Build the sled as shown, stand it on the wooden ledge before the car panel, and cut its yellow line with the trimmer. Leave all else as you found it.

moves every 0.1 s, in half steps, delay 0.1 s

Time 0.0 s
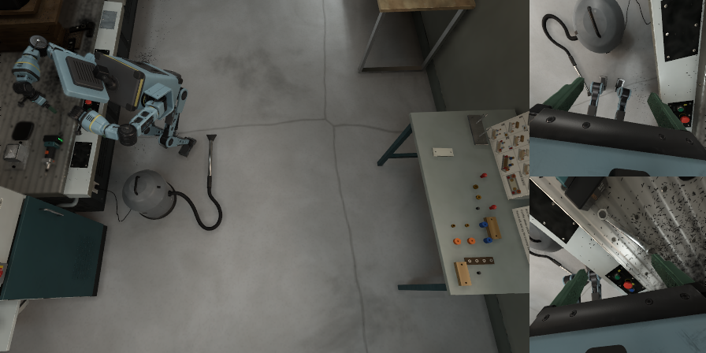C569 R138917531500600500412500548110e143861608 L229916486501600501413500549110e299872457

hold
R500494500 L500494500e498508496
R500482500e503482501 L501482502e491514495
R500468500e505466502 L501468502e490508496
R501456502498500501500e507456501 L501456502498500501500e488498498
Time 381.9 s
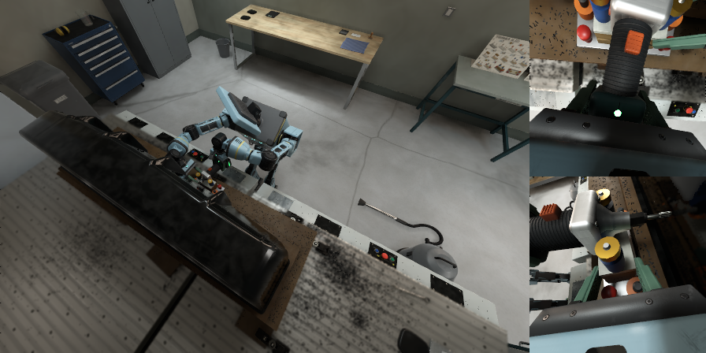C560 R394772400568562461450500413056e362764494 L422765420482595475421501561070e503728407

R475502511 L477498498e487498511
R476502510 L480498498e487496511
L485498494e494500505
Le497502500
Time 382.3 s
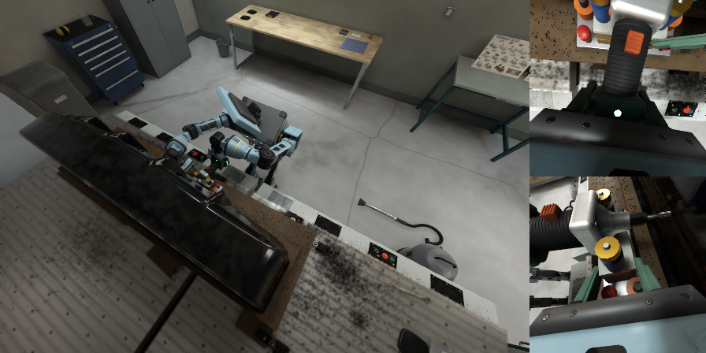C560 R391772402568562461450500413056e361764496 L419765422482595475421501561070e500728409

R492502501
hold
hold
R493502500
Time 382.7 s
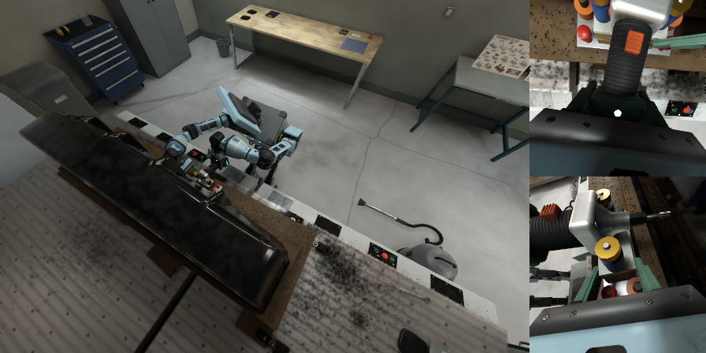C560 R390772402568562461450500413056e361763496 L419765422482595475421501561070e500728409

L497498488 B500499500
R497502498 L498498486 B500498500
R497502498 L499498487 B500497500
R500502497 L501498486 B500496500
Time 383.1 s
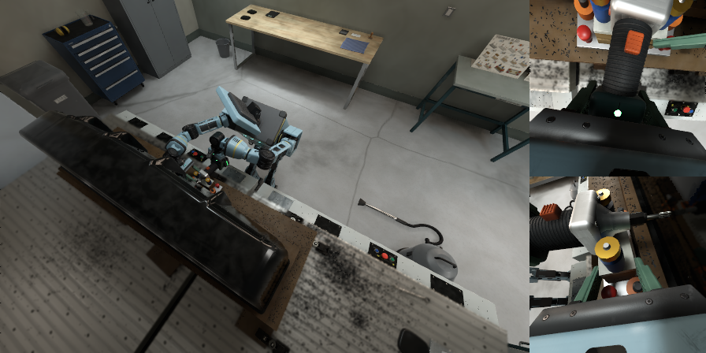C560 R390772402568562461450500413056e361764496 L419765422481595475421500561070e500728409

R501502496 L502498484 B500495500
R502502494 L504498484 B500495500
R503502495 L504498484 B500494500
R506502492 L506498482500500500500 B500493499
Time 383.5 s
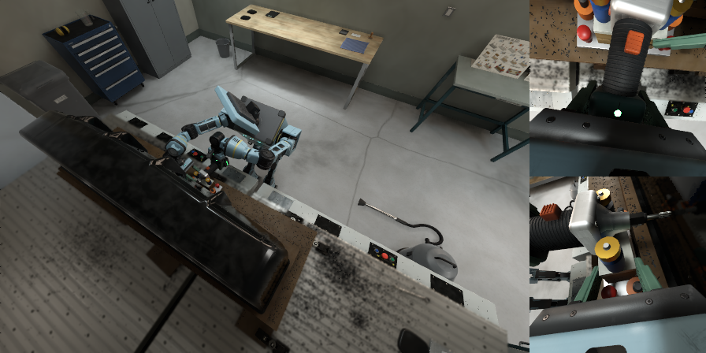C560 R390772402568562461450500413056e359764496 L419765422481595475421500561070e500728409

R506502492e502492494 L508498481 B500492499
R507502490 L510498480e517500490 B500492500
R509502491 L510498480e517500490 B500491500
R510502490 L512498479e517498490 B500490500
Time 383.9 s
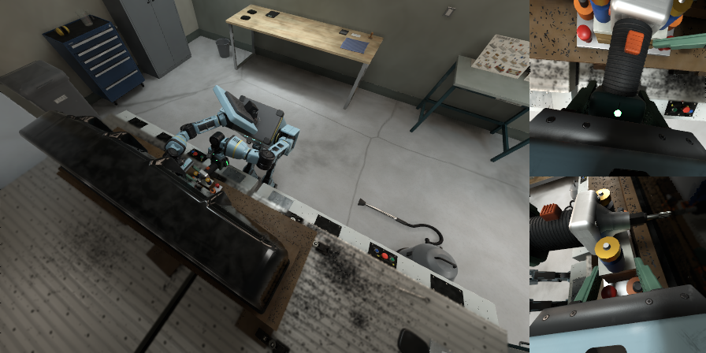C560 R390772402568562461450500413056e357763497 L419765422481595475421500561070e500728409

R511502488 L512498479e521502488 B500489500
R513502489 L514498478e520500490 B500489500
R514502488 L515498476e520500490 B500488499
R515502486 L517498476e521502488 B500488499
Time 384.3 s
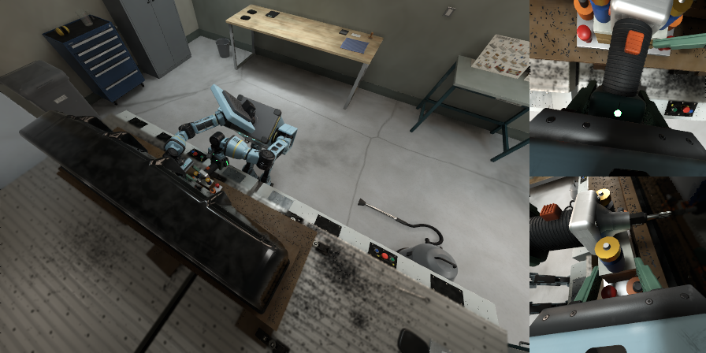C560 R390772402568562461450500413056e354763497 L419765422481595475421500561070e500728408

R515502486 L516498477e524502488 B499487500
R515502486 L517498476e524504488 B499487500
R518502486 L519498477e525502489 B500486500
R520502485502500501500 L522498476e525502489 B500485499
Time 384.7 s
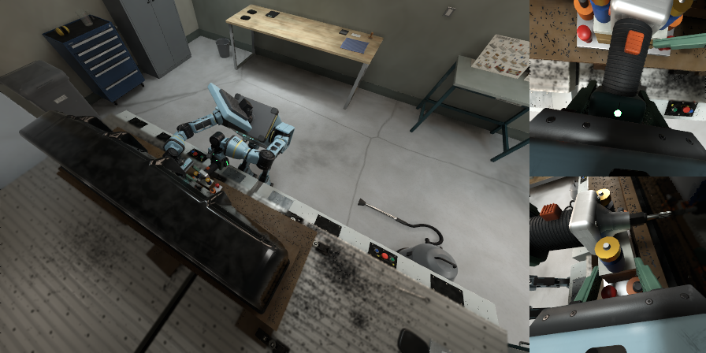C560 R390772402568562461450500413056e351762497 L419765422481595475421500562070e500729409

R520502485 L520498475e525502489 B500485499
R519502484 L520498475e527500490 B500485500
R520502485 L523498475e528504488 B500485500
R522502484 L524498473e528506488 B500484499
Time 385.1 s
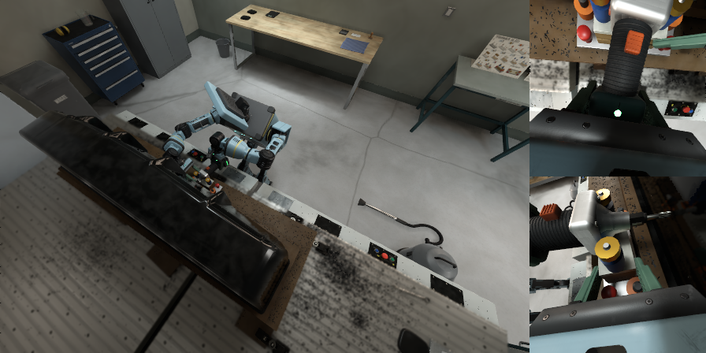C560 R390772402568562461450500413056e348762497 L419765422481595475421500562070e500729409

R523502482 L524498473e529502491 B500484499
R522502484 L523498475e529504491 B500483500
R523502482 L523498475e529506491 B500483500
R523502482 L524498473e531506491 B500483499
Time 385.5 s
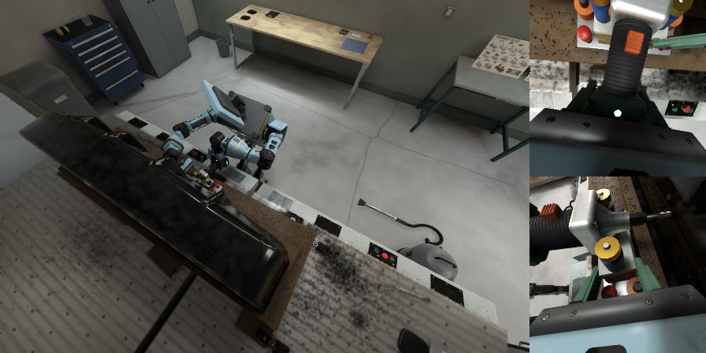C560 R390772402568562461450499413056e344762497 L419765421481595475421500562070e500730411

R523502482 L524498473e530504492 B499483499
R523502482 L524498473e530506492 B499483500
R522502484 L523498475e529506494 B500483500
R524502483 L525498476e531504495 B500483499
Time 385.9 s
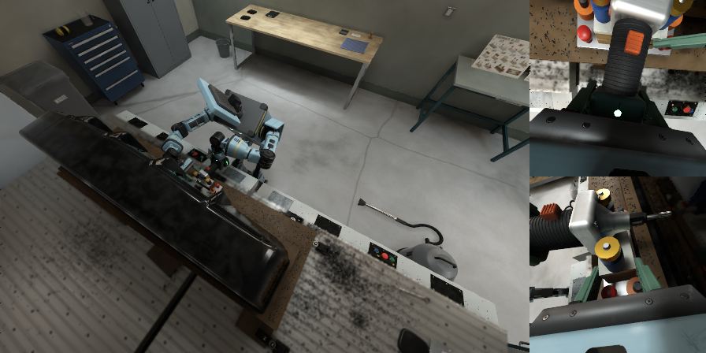C560 R390772402568562461450499413056e341761497 L419765421481595475421500562070e501731412

R523502482 L526498474e532502496 B500483499
R523502482 L526498474501500498500e531506495 B500483499
R522502484 L523498475e528508495 B500483500
R522502484 L523498475e530506497 B500483500
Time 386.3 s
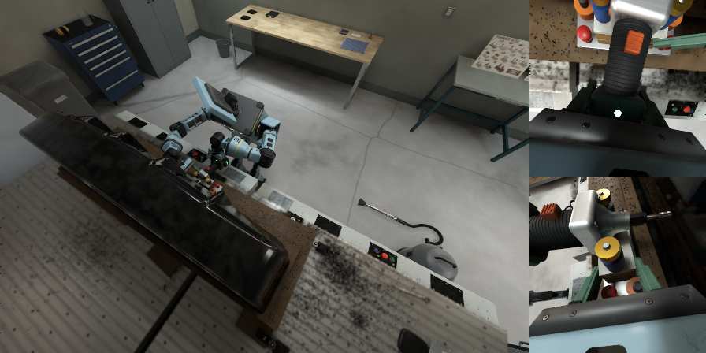C560 R390772402568562461450499413056e339760496 L419765421481595475421501562070e501732415

R522502484 L523498475e530508497 B500483500
R522502484 L523498475e528506498 B500484499
R520502482 L523498475e528508498 B499484499
R520502482 L523498475e527504500 B499484499
